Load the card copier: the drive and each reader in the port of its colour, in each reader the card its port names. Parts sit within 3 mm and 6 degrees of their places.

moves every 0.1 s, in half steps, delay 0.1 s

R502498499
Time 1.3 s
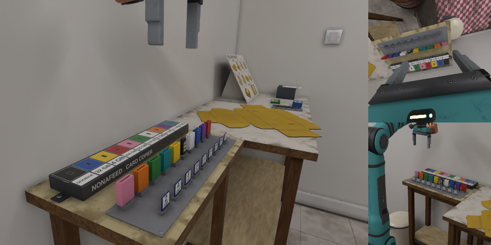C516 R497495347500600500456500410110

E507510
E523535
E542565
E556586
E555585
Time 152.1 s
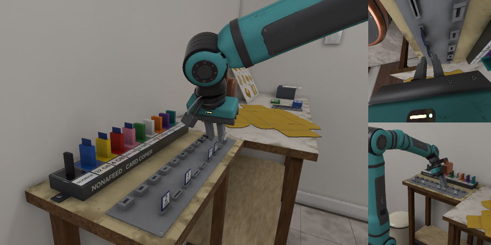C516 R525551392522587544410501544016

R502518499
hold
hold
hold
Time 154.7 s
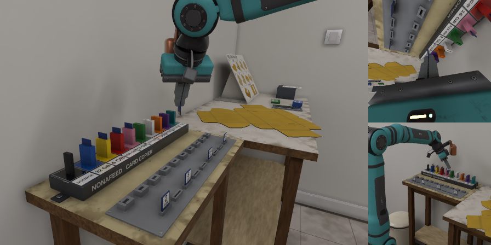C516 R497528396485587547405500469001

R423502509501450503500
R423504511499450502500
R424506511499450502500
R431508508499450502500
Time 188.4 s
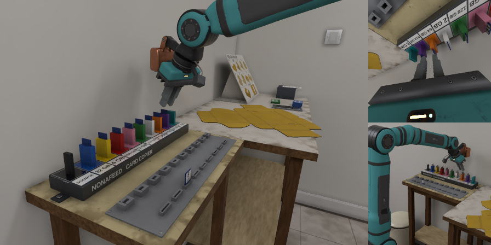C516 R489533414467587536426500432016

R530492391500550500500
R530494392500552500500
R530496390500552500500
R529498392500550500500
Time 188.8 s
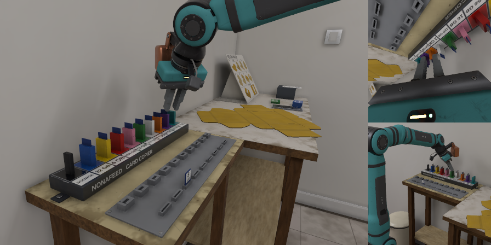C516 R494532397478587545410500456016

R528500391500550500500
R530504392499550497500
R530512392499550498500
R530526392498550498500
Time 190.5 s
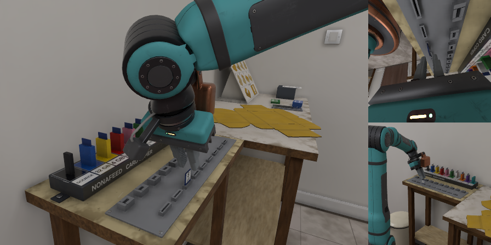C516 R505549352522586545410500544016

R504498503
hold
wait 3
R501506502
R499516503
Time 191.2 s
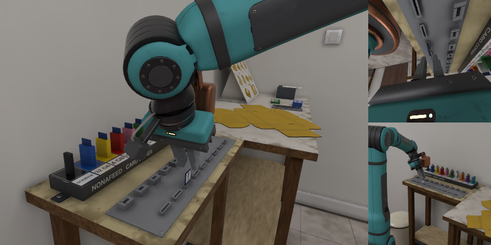C516 R505549352522586545410500544016

R499524503
R501526502
hold
R503508501
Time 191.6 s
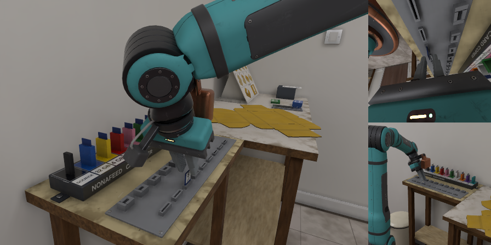C516 R505553353522586545410500544016

hold
hold
hold
R503498501498500501484
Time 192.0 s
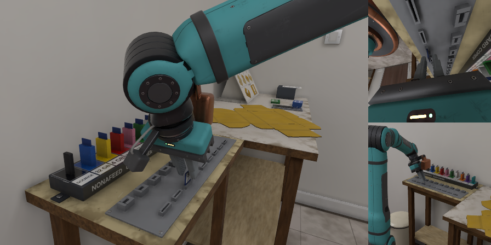C516 R505554353522586545410500544016

hold
hold
hold
R502496499
R502490499
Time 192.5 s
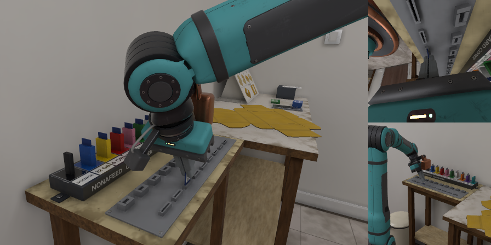C516 R505554353522587545410500544001

R502478499
R501456502501494502500
R501432506501486502500
R500412518500474500500
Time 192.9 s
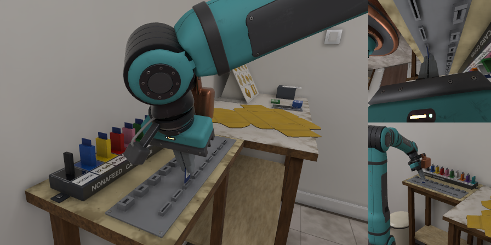C516 R505550353521587545409500542001

R496402535500462500500
R491406562500454500500
R487414585501450502500
R485438607502450501500
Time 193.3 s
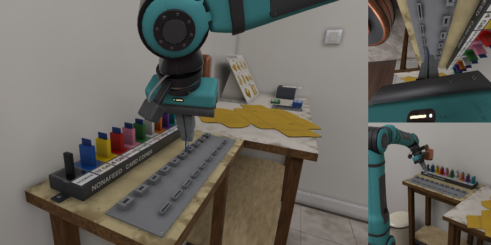C516 R504535359511587548403500522001

R482460620502450502500
R481480627502450500500
R480488629502450500500
R481492630502448502500
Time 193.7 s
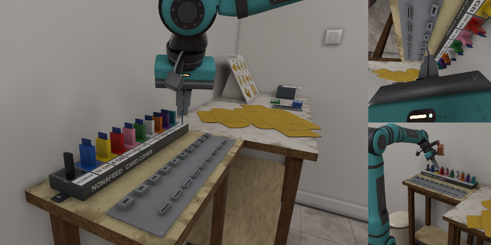C516 R501529378497587550400500494001

R482494629502448502500
R482498629502450502500
R480500629501450502500
R479502628501450503500
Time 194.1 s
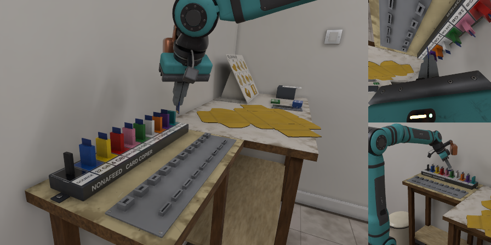C516 R497528399483587547406500465001

R480502628502450501500
R481504627502450501500
R481506626502450501500
R483508615501450503500
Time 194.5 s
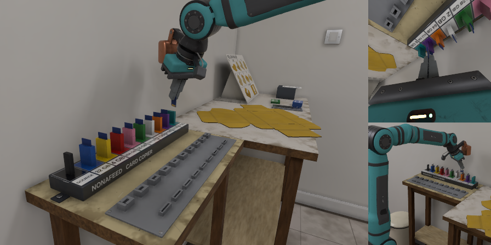C516 R494529420470587540420500440001

R486510600500450503500
R490518573501450501500
R493526548501452501500
R496528524501458502500
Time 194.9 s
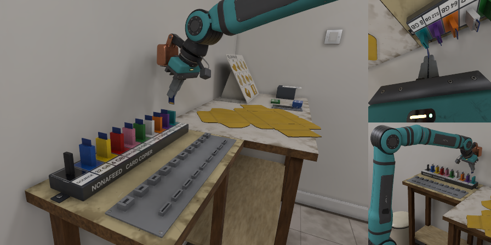C516 R491531436460587529440500420001

R498522508501468502500
R500510500501480502500
hold
hold
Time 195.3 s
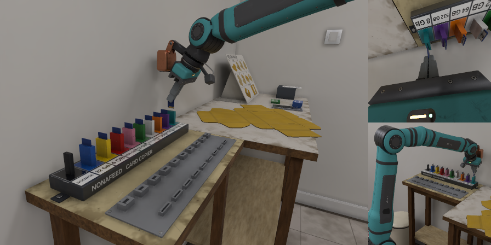C516 R491535438455586522456500410001

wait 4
R500498496
hold
hold
hold
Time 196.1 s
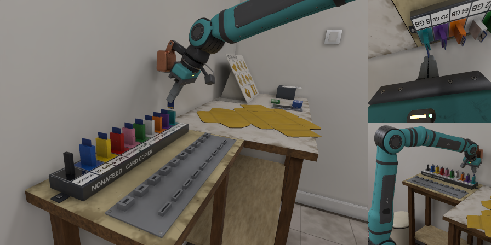C516 R490535438454586522456500410001

hold
R503502496
R503506496
R503512496
R502512499
R502516499
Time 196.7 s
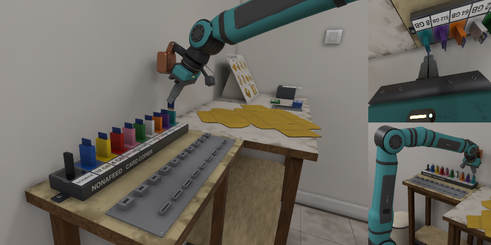C516 R491536438454586522456500410001

R502520499
R501524497
R501526497
R501522497
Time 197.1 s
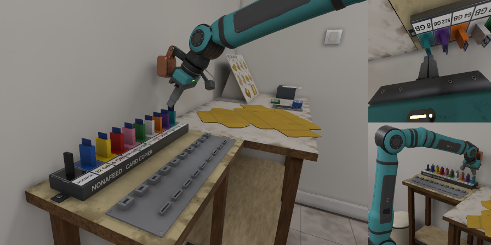C516 R491540438454586522456500410001

R501516497
R501504497
R501498497
R501496497
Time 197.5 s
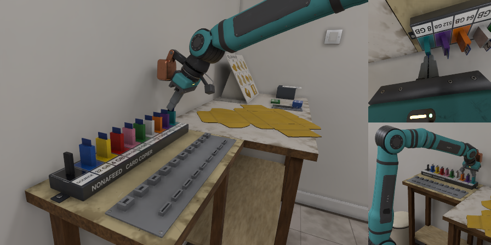C516 R491542438454586522456500410001

hold
hold
R501496497500500500525
hold
hold
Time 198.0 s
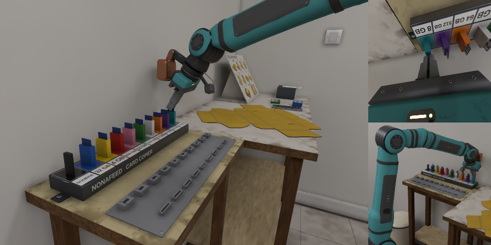C516 R491542438454586522456500410013

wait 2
R502490499
R502478499
R504454498
R505430496
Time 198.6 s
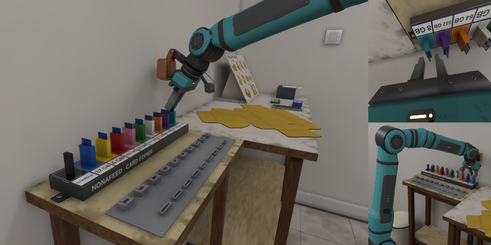C516 R491541438454586522456500410026

R515412490
R528404484
R549402474
R566402467
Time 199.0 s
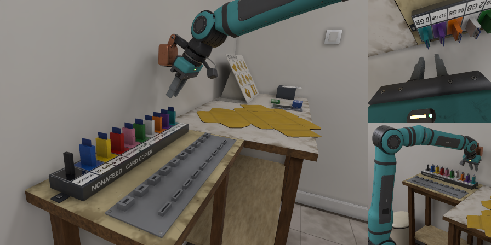C516 R493529437454586522456500410026

R581402460
R588408457
R590428456
R585450456
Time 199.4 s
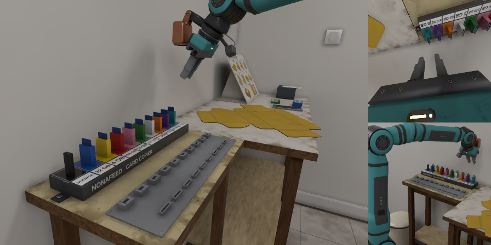C516 R504513431454586522456500410026

R573474462
R558488469
R539496479
R523498489
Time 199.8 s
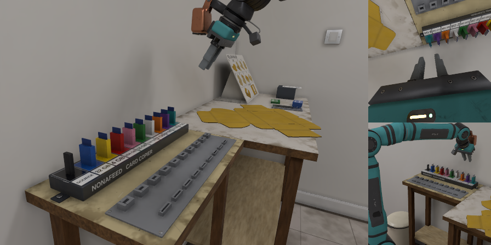C516 R517507425454586522456500410026

R511498495
R505498497
hold
hold
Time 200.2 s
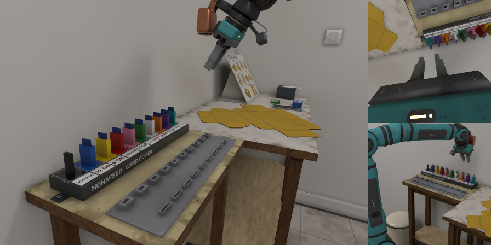C516 R520507424454586522456500410026

hold
hold
hold
hold
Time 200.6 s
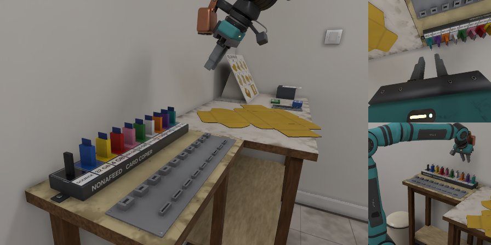C516 R520507424454586522456500410026

hold
hold
hold
hold
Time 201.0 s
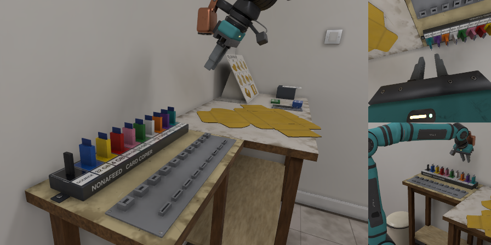C516 R520507424454586522456500410026

done
